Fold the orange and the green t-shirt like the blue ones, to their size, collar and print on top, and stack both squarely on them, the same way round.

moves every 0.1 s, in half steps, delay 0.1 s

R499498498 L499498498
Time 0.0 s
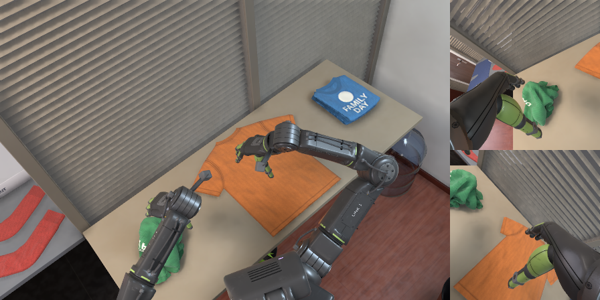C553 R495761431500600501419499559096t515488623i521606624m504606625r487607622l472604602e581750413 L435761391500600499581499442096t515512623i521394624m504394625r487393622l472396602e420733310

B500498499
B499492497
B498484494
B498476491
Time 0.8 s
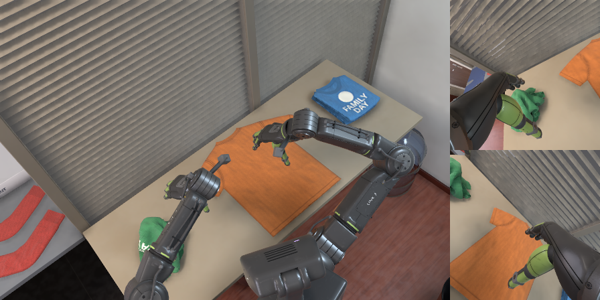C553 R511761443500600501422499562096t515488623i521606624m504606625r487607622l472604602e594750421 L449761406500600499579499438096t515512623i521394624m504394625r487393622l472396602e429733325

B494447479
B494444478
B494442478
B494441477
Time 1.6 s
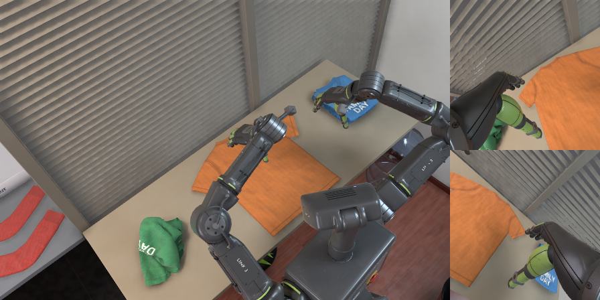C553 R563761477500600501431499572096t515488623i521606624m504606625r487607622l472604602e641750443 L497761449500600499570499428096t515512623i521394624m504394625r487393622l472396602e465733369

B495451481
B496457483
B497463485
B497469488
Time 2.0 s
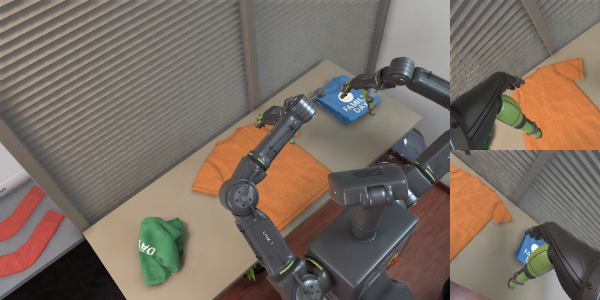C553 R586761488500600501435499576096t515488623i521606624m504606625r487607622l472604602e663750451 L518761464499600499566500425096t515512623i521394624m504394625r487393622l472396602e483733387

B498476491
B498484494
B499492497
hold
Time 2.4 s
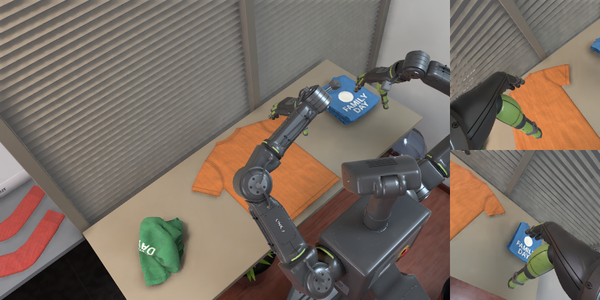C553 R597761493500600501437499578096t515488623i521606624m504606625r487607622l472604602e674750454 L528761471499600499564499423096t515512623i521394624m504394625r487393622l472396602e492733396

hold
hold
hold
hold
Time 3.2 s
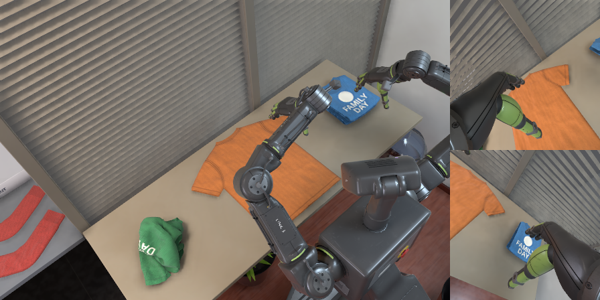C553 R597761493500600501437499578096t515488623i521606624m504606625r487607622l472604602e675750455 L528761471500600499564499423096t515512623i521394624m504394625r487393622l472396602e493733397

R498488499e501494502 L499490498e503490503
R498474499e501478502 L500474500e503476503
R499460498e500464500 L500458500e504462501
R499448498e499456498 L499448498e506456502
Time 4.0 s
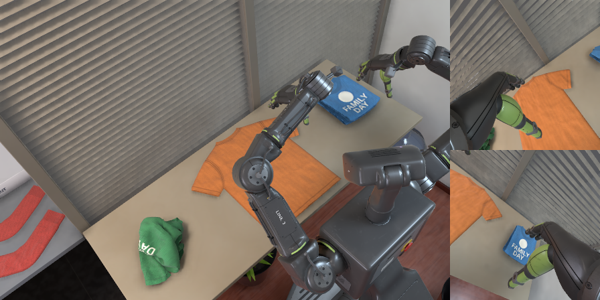C553 R596747493500600501437499578096t515488623i521606624m504606625r487607622l472604602e674738454 L528747471500600499564499423096t515512623i521394624m504394625r487393622l472396602e494721396

R499458498e502462501 L499458498e502458501
R499458498e501462502 L499458498e504458501
R499462498e503466503 L499462498e501460502
R499474498e505476505 L499474498e497466503
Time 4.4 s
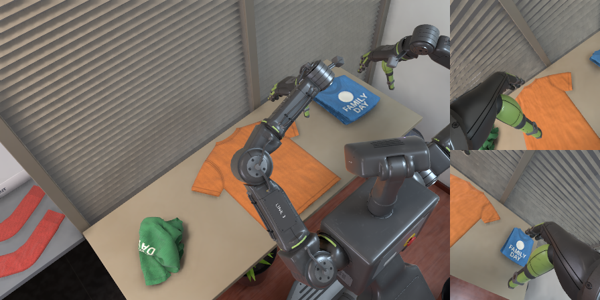C553 R596739493500600501437499578096t515488623i521606624m504606625r487607622l472604602e674729454 L528740471500600499564499423096t515512623i521394624m504394625r487393622l472396602e494712396

R499488498
L499498498
hold
hold
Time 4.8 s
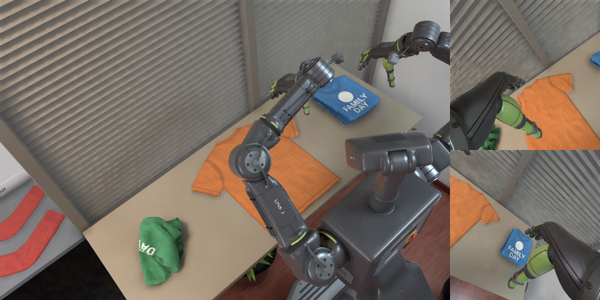C553 R596736494500600501437499578096t515488623i521606624m504606625r487607622l472604602e675725455 L528737471500600499564499423096t515512623i521394624m504394625r487393622l472396602e493708397

hold
L495498496500502500500
L487500494500504500500t500499500i500501500r500502500l500501501
L477504491500508500500t500494502i500503501m500502500
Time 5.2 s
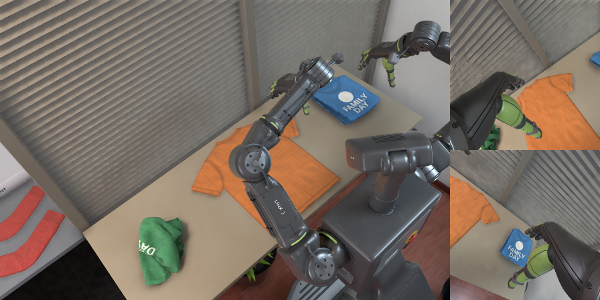C553 R596736493500600501437499578096t515488623i521606624m504606625r487607622l472604602e675725455 L528736471500600499563499423096t515512623i521394624m504394625r487393622l472396602e493708396

L468508489500512500500t500498501m500503500r500503500l500502501
L456512485500516500500
L447514483502520501500t500498500i500503500m500504500r500504500l500502501
L437520480502526501500t500494501i500503501m500501500
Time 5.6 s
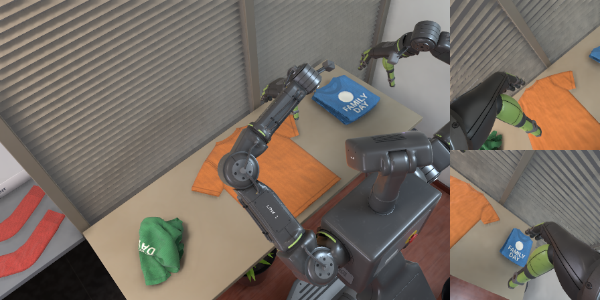C553 R596736493500600501437499578096t515488623i521606624m504606625r487607622l472604602e675725455 L520739469499600499555499416096t515509624i521397625m504397625r488397622l472398603e485711393

L429528478500530500500i500504500m500504500r500504500
L425534479500532500500t500495502i500503501m500502501r500503500l500503502
L423536478500534500500t500489502i500506501m500504500r500504500l500504502e437550451
L423540478500534500500t500500499i500503499m500504500r500504500e442552448
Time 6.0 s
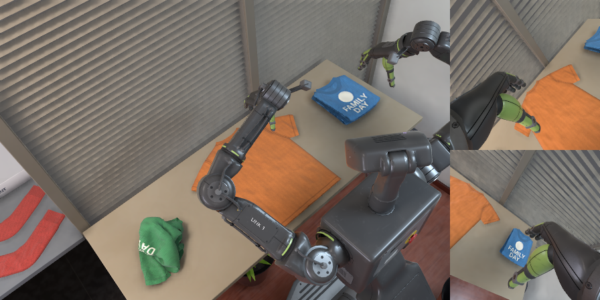C553 R596736493500600501437499578096t515488623i521606624m504606625r487607622l472604602e675725455 L504746465499600499534500406086t515502626i521402626m504400626r488402622l472400605e470720385

L425542479500534500500t500498498i500501499m500504500r500505500
L427546479500534500500t500504498i500500499m500505500r500505500
L426548481500534500500t500499499i500504500m500505500r500505500l500506503
L430550482500534500500t500496500m500505500r500504500
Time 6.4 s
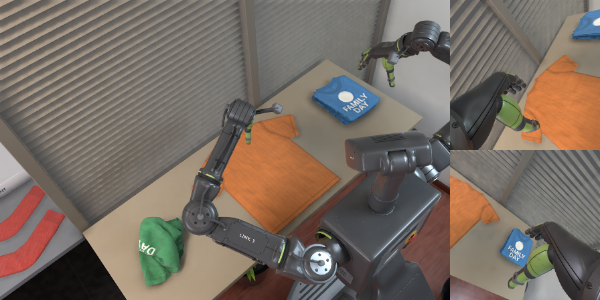C553 R596736494500600501437499578096t515488623i521606624m504606625r487607622l472604602e675725455 L488756461500600499509499400079t515500625i521405626m504406626r488408621l472403606e459733374

L432550483500534500500i500504500m500505500r500505500l501508503
L434552483502536501500t500495500i500504500m500505500r500504500
L435554486502536501500t500496500i500504500m500505500r500505500l500505500
L439558487499534502500t500496500i500504500m500505500r500504500l500503500
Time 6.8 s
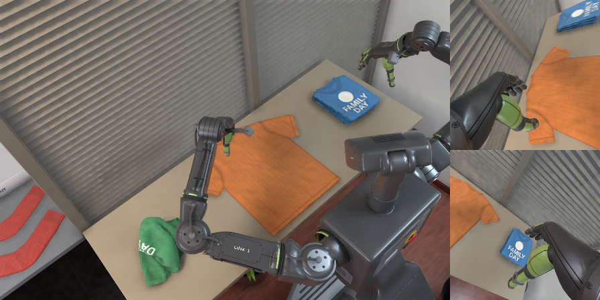C553 R596736494500600501437499578096t515488623i521606624m504606625r487607622l472604602e675725455 L474767458500600500482500402068t515494624i521411626m504412626r488413621l473412610e453745367

L441558487499534502500t500496500i500504500m500505500r500505500l500503499
L443558488499532502500t500496500i500504500m500505500r500504500l500503500
L445560490500530500500t500496500i500504500m500505500r500505500l500505500e498530501
L448564491500528500500t500496500i500504500m500505500e499530502
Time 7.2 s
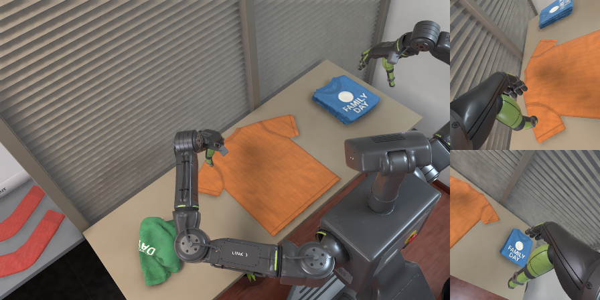C553 R596736494500600501437499578096t515488623i521606624m504606625r487607622l472604602e675725455 L461780456500600500459500409057t515490624i521417626m504419626r488419621l473417609e451755364

L450570492499524502500t500496500i500505500m500505500r500505500l500504500e501532504
L454572493499520502500t500496500i500505500
L460568495499518502500t500496500i500505500m500503500r500503500l500503500
L466560496502516501500t500496500i500505500m500502500
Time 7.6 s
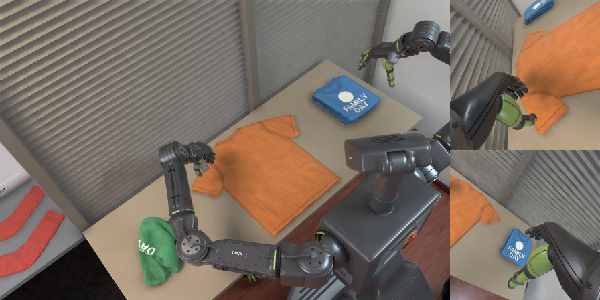C553 R596736493500600501437499578096t515488623i521606624m504606625r487607622l472604602e675726455 L451796455500600500444500417047t515485624i521422626m504424626r488424622l473422609e451762366

L474552497500514500500t500496500i500504500m500502500r500502500l500502500
L480542496499510502500t500498500
L484532498499508502500t500493499i500504499m500503499l500501500
L488522499t500498500i500502500m500501500l500501500
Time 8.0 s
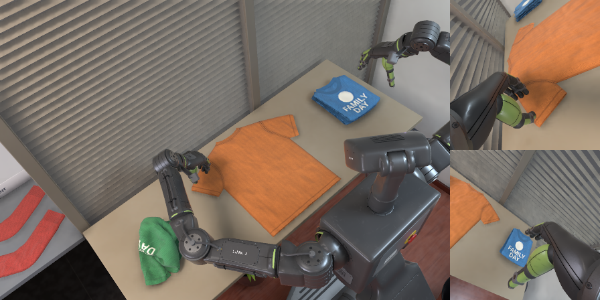C553 R596736494500600501437499578096t515488623i521606624m504606625r487607622l472604602e675725455 L445807455500600500436500423039t515481624i521427626m504427626r488426622l473424609e452767369

L494512498500502500500t500494499i500503499m500502499
L497504497t499501500i500498500m500499500
hold
hold
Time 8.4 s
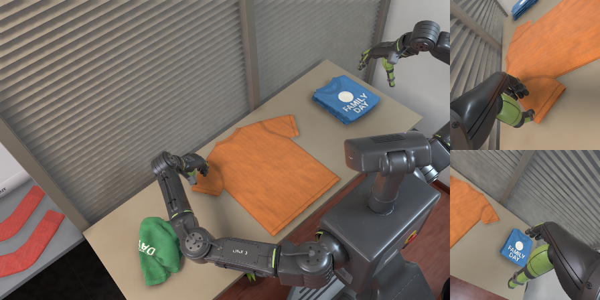C553 R596736493500600501437499578096t515488623i521606624m504606625r487607622l472604602e675726455 L444809455500600500435500424034t515477624i521429625m504428625r488426622l472425609e453769371

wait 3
L501496496
hold
L501496496
L501496498
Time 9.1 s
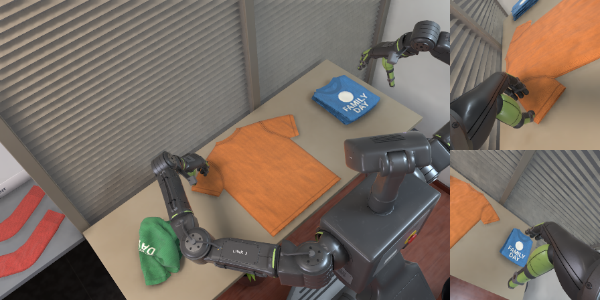C553 R596736493500600501437499578096t515488623i521606624m504606625r487607622l472604602e675726455 L444809455500600500435500424036t515479624i521427625m504427625r488426622l472425609e452769370

hold
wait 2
R502502501499500502500
R503508505497500503500
R505516510496500507500
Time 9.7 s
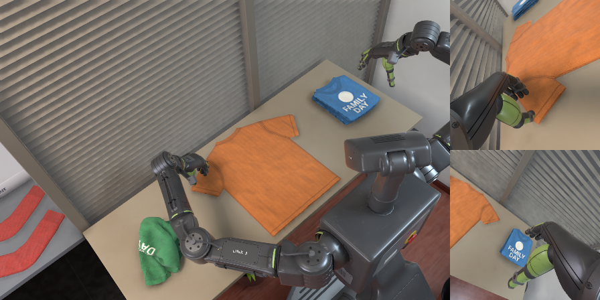C553 R596736494500600501437499578096t515488623i521606624m504606625r487607622l472604602e675726455 L444809455500600500435500424036t515479624i521427625m504427625r488426622l472425609e452769370

R504524514495502511500e511536513
R502532515492500512500e510542515
R498538516490498512500e508552523
R489546518490496514500e503562532
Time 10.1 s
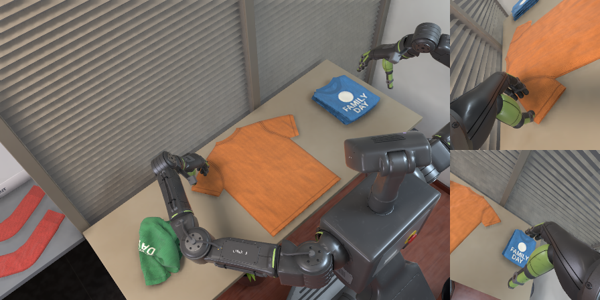C553 R597742497492600496437498578096t515488623i521606624m504606625r487607622l472604602e677734458 L444809455500600500435500424036t515479624i521427625m504427625r488426622l472425609e452768370

R479554517487494515500e498570537
R466558511487492517500e490576541
R449560504487488517500e480578546
R431558493487482515500e467578551
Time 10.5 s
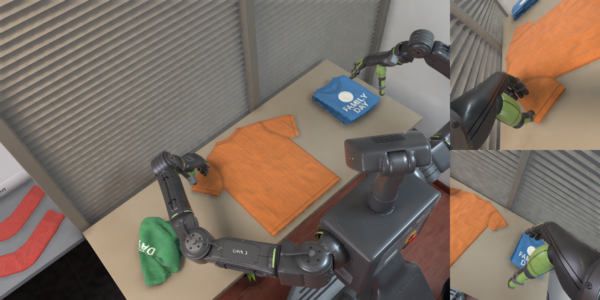C553 R592754501481597486434498575096t515488623i521606624m504606625r487607622l472604602e677749466 L444809455500600500435500424036t515479624i521427625m504427625r488426622l472425609e452769370

R416558482490478514500e452576559 Le498500499
R402552470492474514500e439572560
R390542454494470513500e427560560
R383538435495466509500e412546560
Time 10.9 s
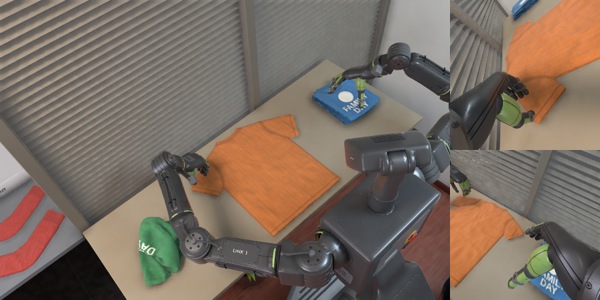C553 R577765499474594476425496566096t515488623i521606624m504606625r487607622l472604602e667765478 L444809455500600500435500424036t515479624i521427625m504427625r488426622l472425609e452768370

R379530420500464506500e400534559
R382524404505460505500e389522554
R391518392509460505500e389508545
R402516383513460504500e388492537
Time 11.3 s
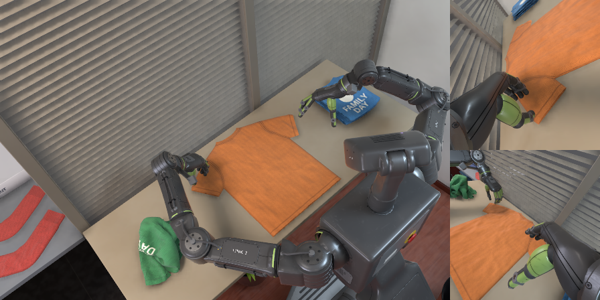C553 R551773485476592467411493544096t515488623i521606624m504606625r487607622l472604602e645773491 L444809455500600500435500424036t515479624i521427625m504427625r488426622l472425609e452768370

R416518378516458501500e385482530
R433518379517460499500e390474521
R448520383520462497500e395462510
R462524391521464498500e404460502
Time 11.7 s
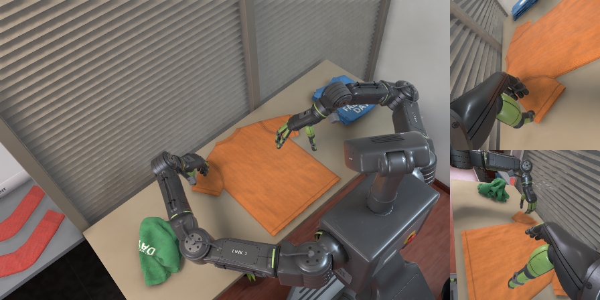C553 R530778460486595471401490513096t515488623i521606624m504606625r487607622l472604602e621769498 L444809455500600500435500424036t515479624i521427625m504427625r488426622l472425609e452769370

R474528403521468498500e414460496
R485530415520472497500e426460491
R494526427520474497500e435460488
R500526442518478497500e446468487
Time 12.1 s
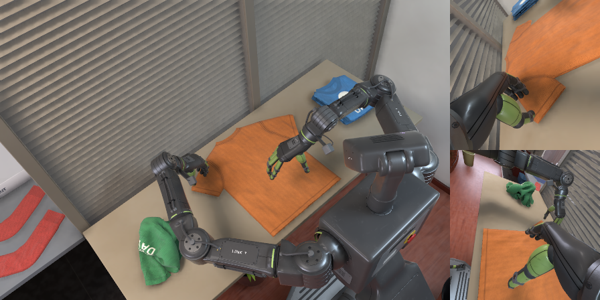C553 R522784437496599486402494483096t515488623i521606624m504606625r487607622l472604602e601759498 L443809455500600500435500424036t515479624i521427625m504427625r488426622l472425609e452768370

R502524457515482498500e460474488
R503518468513486499500e468478489
R504512478509492498500e477482491
R504506487504496499500e487488494
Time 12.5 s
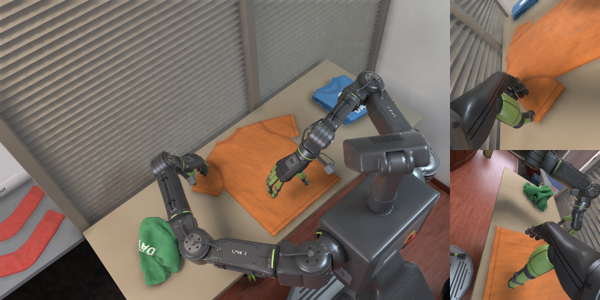C553 R521790427499600498405499469096t515488623i521606624m504606625r487607622l472604602e591753495 L443809455500600500435500424036t515479624i521427625m504427625r488426622l472425609e452768370

hold
hold
hold
hold
hold
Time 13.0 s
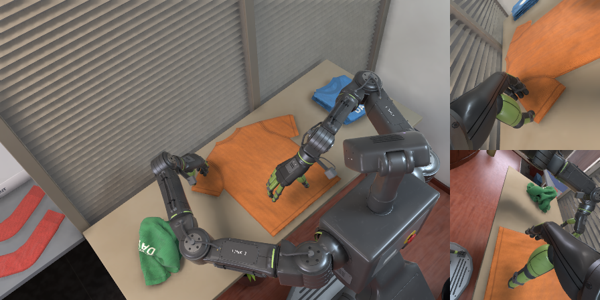C553 R521791425500600500405500467096t515488623i521606624m504606625r487607622l472604602e590751494 L443809455500600500435500424036t515479624i521427625m504427625r488426622l472425609e452768370

R506496500
hold
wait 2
R499502498500498500500t500503501i500498501m500499500r500499500l500499500
R496506493500496500500t500509502i500496501m500498500r500495500l500496502
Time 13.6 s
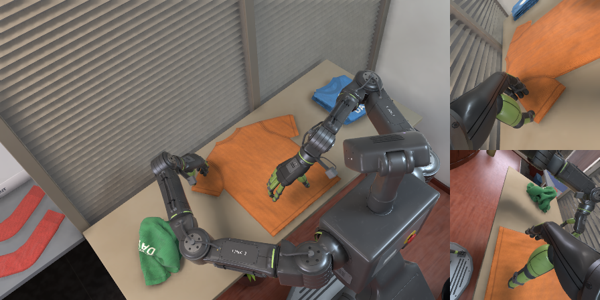C553 R522791425500600500405500468096t515488623i521606624m504606625r487607622l472604602e590751495 L443809455500600500435500424036t515479624i521427625m504427625r488426622l472425609e452768370

R494512486500494500500t500504501i500496501m500495500l500497502
R489518480500492500500t500503501i500496501m500498500r500493500l500495503
R484522475500490500500t500511502i500491501m500495500r500494500l500495503
R481524472500490500500t500510500i500490500m500490500r500491500
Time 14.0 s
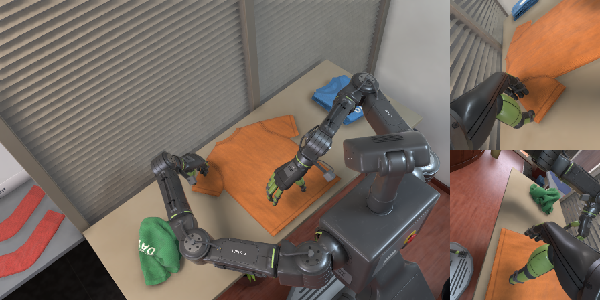C553 R520794423500600500407500464093t515494625i521601626m504603625r488601622l472600604e586753494 L443809455500600500435500424036t515479624i521427625m504427625r488426622l472425609e452768370

R480526469499488502500i500492499m500488500r500495500l501497502
R482526470499488502500t500499499i500501500m500499500r500497500l501497501
R481528472499490502500t500512500i500494500m500496500r500495500l501493503
R481526472499488502500t500507500i500489500m500489500r500490500l500493502
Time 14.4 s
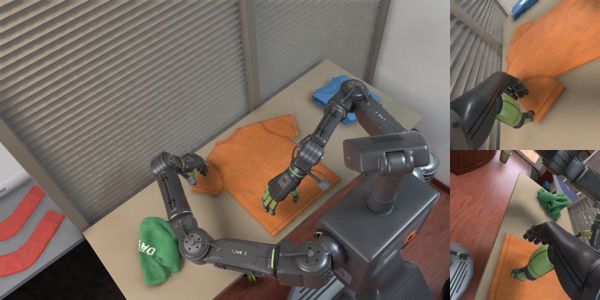C553 R515800416500600500410500456073t515503625i521591626m504593625r488593622l473594607e579757491 L443809455500600500435500424036t515479624i521427625m504427625r488426622l472425609e452768370

R481526472500488500500t500507499i500491499r500488500l499489501
R481526472502488501500t500506499i500490500m500488500r500488500l500489500
R483524472499490502500t500508499i500495500r500495500l500492499
R486520477499492502500t500508500i500495500m500495500r500495500
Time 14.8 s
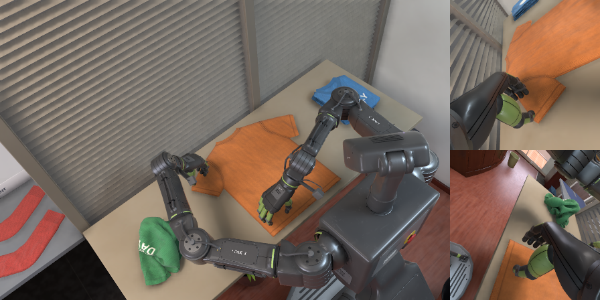C553 R510806411500600500415501448052t515513625i521580625m504581625r488580622l473580610e572761487 L443809455500600500435500424036t515479624i521427625m504427625r488426622l472425609e452768370

R492514485500494500500t500503500i500495500m500495500r500495500l500497500
R496506491500496500500t500503500m500495500
R501502496t500505499i500496499m500498499
R502500499t500501500i500499500m500499500
